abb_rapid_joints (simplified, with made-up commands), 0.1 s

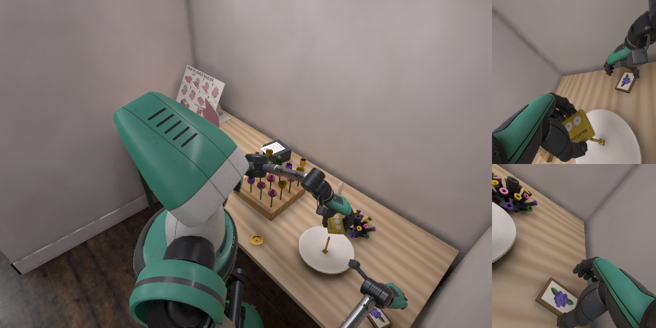R joints 54 18 -58 76 40 -60 18, 588 1 68, 0 1 -100, 86 50 1, 82, tips 15 -2 124, 21 95 125, 4 95 126, -13 96 122, -27 93 108. L joints 34 50 -28 131 38 -94 47, 447 198 208, 1 1 -100, -100 0 -1, 51, tips 15 -12 124, 21 -78 125, 4 -79 126, -12 -79 122, -28 -90 109. Torso joints 314. Base. Camera 197 -474 1026, -7 77 -64, 100 9 -1
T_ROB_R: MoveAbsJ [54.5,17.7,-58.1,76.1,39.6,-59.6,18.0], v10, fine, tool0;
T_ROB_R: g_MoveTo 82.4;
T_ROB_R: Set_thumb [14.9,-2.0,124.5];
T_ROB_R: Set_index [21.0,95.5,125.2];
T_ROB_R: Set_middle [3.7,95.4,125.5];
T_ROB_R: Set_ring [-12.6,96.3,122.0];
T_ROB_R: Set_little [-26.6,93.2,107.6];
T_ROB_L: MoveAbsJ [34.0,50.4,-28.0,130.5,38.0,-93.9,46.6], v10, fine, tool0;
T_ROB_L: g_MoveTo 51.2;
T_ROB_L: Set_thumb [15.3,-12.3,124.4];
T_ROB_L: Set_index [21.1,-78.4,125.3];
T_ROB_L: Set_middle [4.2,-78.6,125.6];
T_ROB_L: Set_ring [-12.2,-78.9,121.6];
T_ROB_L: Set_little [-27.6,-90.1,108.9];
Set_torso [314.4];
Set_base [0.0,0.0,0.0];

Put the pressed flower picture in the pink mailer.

T_ROB_R: MoveAbsJ [54.1,17.7,-58.2,76.1,39.0,-59.4,18.7], v20, fine, tool0;
T_ROB_R: Set_thumb [15.0,-2.2,124.5];
T_ROB_R: Set_index [20.9,96.0,124.9];
T_ROB_R: Set_middle [3.8,96.0,125.5];
T_ROB_R: Set_ring [-12.4,95.9,121.4];
T_ROB_R: Set_little [-27.8,95.7,106.6];
T_ROB_L: MoveAbsJ [34.1,50.3,-28.0,130.5,38.0,-93.9,46.5], v10, fine, tool0;
T_ROB_L: g_MoveTo 36.6;
T_ROB_L: Set_thumb [14.7,-29.1,122.5];
T_ROB_L: Set_index [20.9,-69.9,124.3];
T_ROB_L: Set_middle [3.6,-72.9,124.5];
T_ROB_L: Set_ring [-12.8,-75.8,120.9];
T_ROB_L: Set_little [-27.5,-90.2,109.0];
Set_base [-0.1,0.2,0.0];
